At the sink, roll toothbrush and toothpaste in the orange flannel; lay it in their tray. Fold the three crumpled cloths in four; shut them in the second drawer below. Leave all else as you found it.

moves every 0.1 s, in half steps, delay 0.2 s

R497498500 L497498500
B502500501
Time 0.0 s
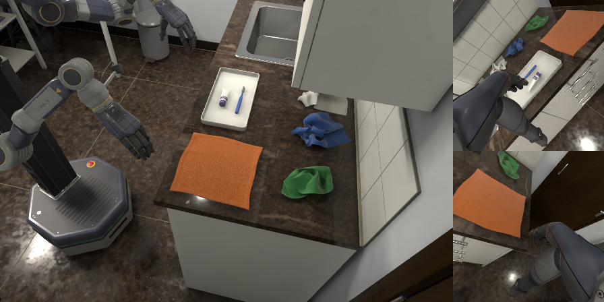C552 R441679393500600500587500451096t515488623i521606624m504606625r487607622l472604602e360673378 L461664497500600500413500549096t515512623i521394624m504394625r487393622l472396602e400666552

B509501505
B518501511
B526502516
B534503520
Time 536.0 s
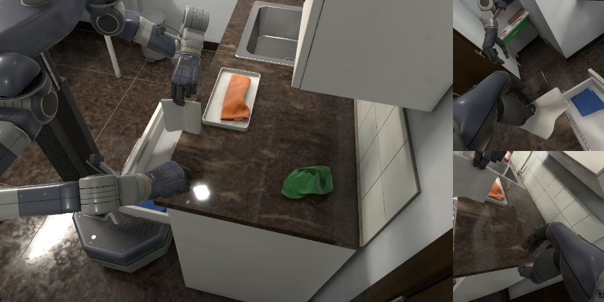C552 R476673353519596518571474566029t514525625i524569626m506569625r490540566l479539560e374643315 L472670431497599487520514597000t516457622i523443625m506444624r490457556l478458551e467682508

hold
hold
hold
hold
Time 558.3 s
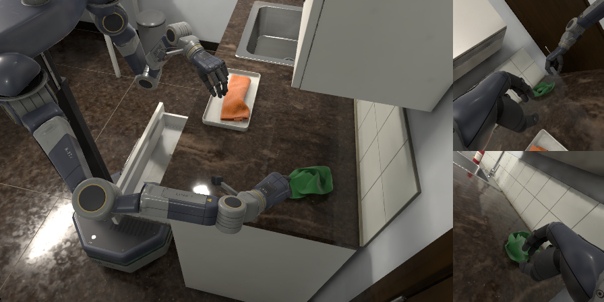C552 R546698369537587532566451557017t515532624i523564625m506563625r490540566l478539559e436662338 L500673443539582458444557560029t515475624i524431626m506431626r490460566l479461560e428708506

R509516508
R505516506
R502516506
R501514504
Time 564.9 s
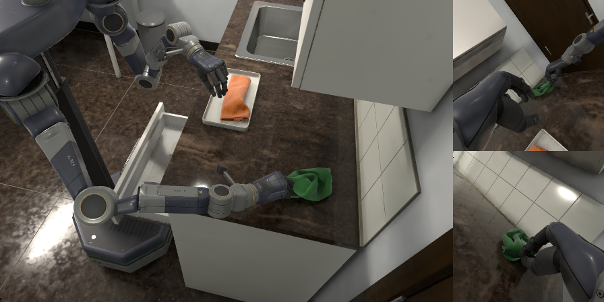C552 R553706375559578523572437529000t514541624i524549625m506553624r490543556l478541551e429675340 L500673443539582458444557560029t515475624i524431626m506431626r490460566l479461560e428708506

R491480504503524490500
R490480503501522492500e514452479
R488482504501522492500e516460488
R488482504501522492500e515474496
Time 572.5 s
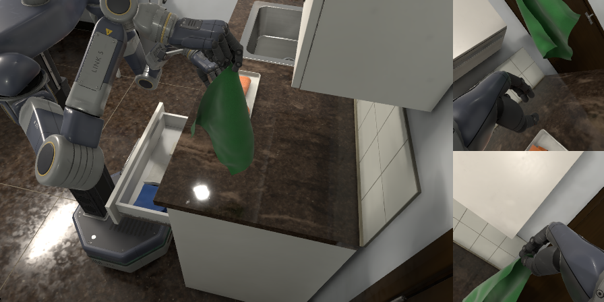C552 R508604387557582492581443489000t515542624i524549625m506553624r490543556l478541551e434621333 L500673443539582458444557560029t515475624i524431626m506431626r490460566l479461560e428708506

hold
hold
hold
hold
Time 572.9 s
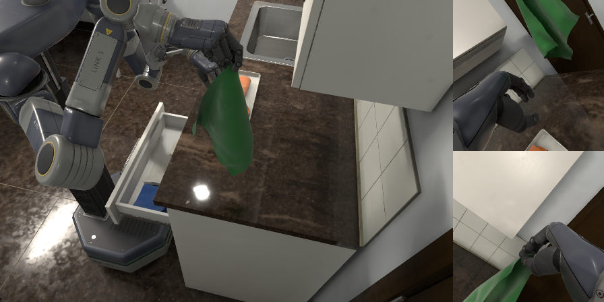C552 R508604387557582492581443489000t515542624i524549625m506553624r490543556l478541551e434621333 L500673443539582458444557560029t515475624i524431626m506431626r490460566l479461560e428708506

hold
hold
hold
hold
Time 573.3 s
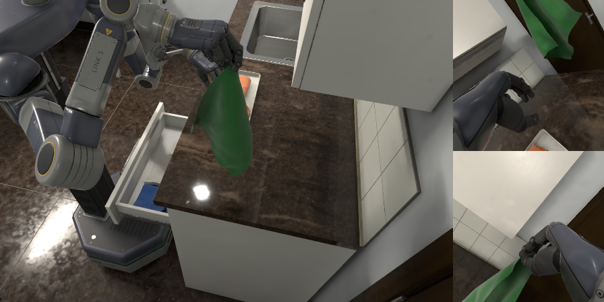C552 R508604387557582492581443489000t515542624i524549625m506553624r490543556l478541551e434621333 L500673443539582458444557560029t515475624i524431626m506431626r490460566l479461560e428708506

hold
hold
hold
hold
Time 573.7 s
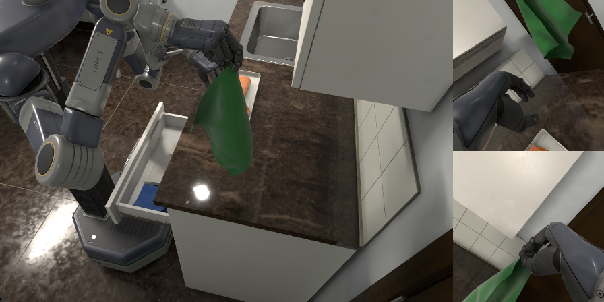C552 R508604387557582492581443489000t515542624i524549625m506553624r490543556l478541551e434621333 L500673443539582458444557560029t515475624i524431626m506431626r490460566l479461560e428708506

hold
hold
hold
hold
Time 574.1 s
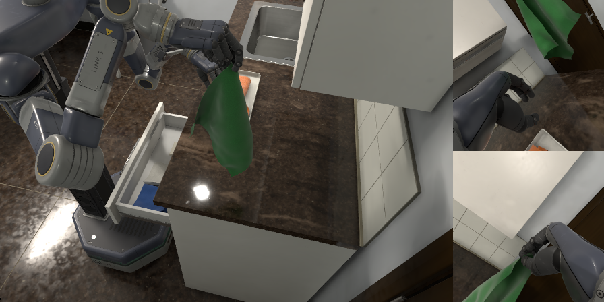C552 R508604387557582492581443489000t515542624i524549625m506553624r490543556l478541551e434621333 L500673443539582458444557560029t515475624i524431626m506431626r490460566l479461560e428708506

hold
hold
L497500500492498499500
L499498498483496501500
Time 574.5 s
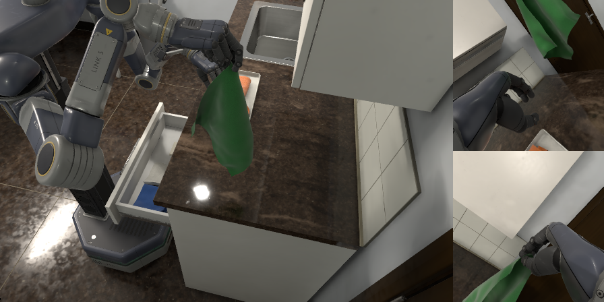C552 R508604387557582492581443489000t515542624i524549625m506553624r490543556l478541551e434621333 L500673443539582458444557560029t515475624i524431626m506431626r490460566l479461560e428708506

L498498497476496501500
L496498495473496501500
L494498492471496502500
L494498489468496501500
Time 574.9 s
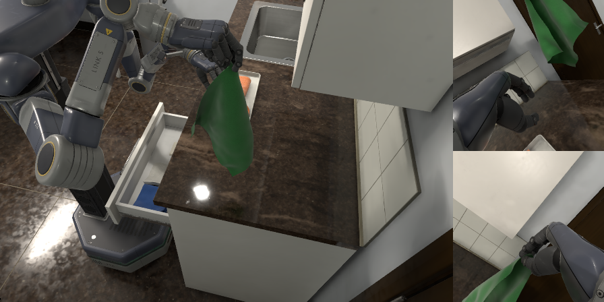C552 R508604387557582492581443489000t515542624i524549625m506553624r490543556l478541551e434621333 L500673442540577450442563552029t515475624i524431626m506431626r490460566l479461560e422710502

L496498488466494501500
L496498488466494501500
L494498489471496502500
L496498491477496503500
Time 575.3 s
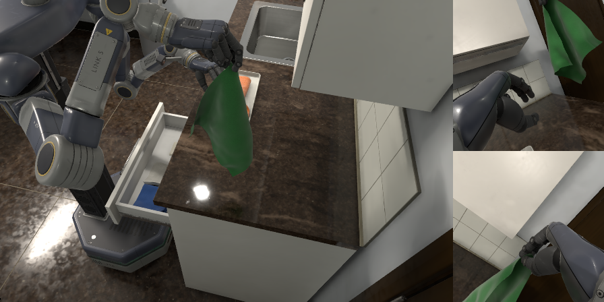C552 R508604387557582492581443489000t515542624i524549625m506553624r490543556l478541551e434621333 L499672439541561432440574530029t515475624i524431626m506431626r490460566l479461560e409712495

L497500492480496500500
L497500492480498500500
L497498492480498500500
L496498491480496500500
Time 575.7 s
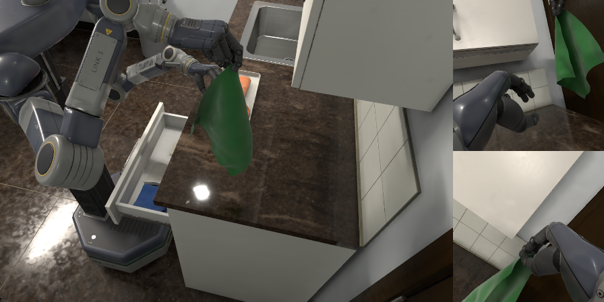C552 R508604387557582492581443489000t515542624i524549625m506553624r490543556l478541551e434621333 L499671436543549424438577515029t515475624i524431626m506431626r490460566l479461560e400711489

L496498491480496500500
L496498491481498502500
L497498490481498502500
L497498490480498500500e481494485
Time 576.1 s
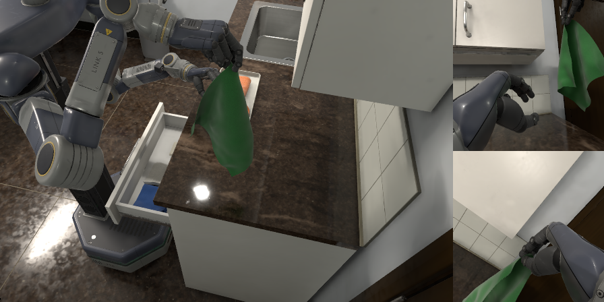C552 R508604387557582492581443489000t515542624i524549625m506553624r490543556l478541551e434621333 L498670434544538419438578503029t515475624i524431626m506431626r490460566l479461560e394710486

L494498489480498500500e481492485
L496498488478496501500
L494498482471496502500
L493498478466496501500
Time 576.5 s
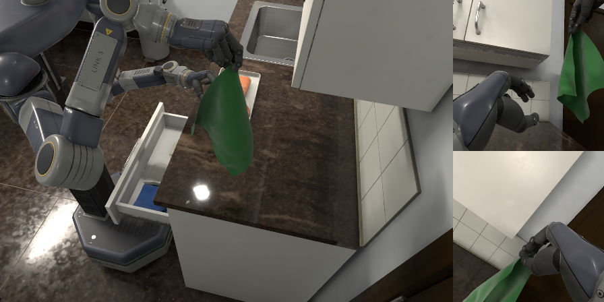C552 R508604387557582492581443489000t515542624i524549625m506553624r490543556l478541551e434621333 L498669431545524414437577488029t515475624i524431626m506431626r490460566l479461560e390709483

L493498475466494501500
L495496474467494503500
L495496474467494503500
L495494474470496500500
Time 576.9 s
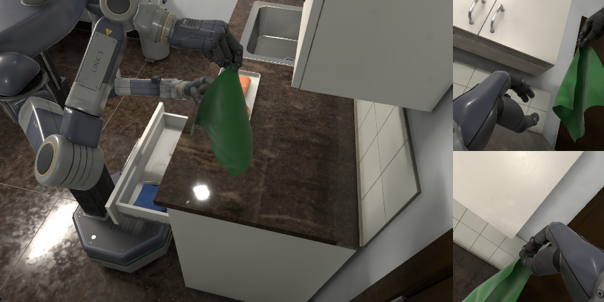C552 R508604387557582492581443489000t515542624i524549625m506553624r490543556l478541551e434621333 L497669425549503413437570468029t515475624i524431626m506431626r490460566l479461560e385707479

L495492471473496501500
L495494471476496501500
L495494474480496500500
L495492474484498499500
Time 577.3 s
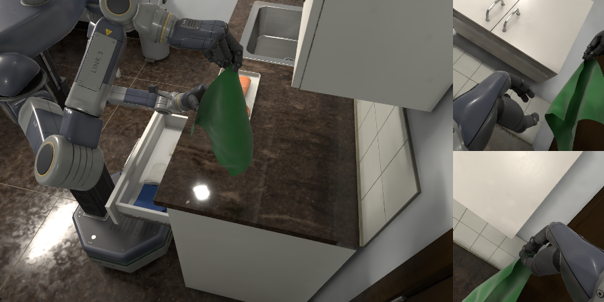C552 R508604387557582492581443489000t515542624i524549625m506553624r490543556l478541551e434621333 L497667419552485416437560451029t515475624i524431626m506431626r490460566l479461560e380701464

L497492472490500500500
L498492471494500499500
L503490468497500500500
L509490463
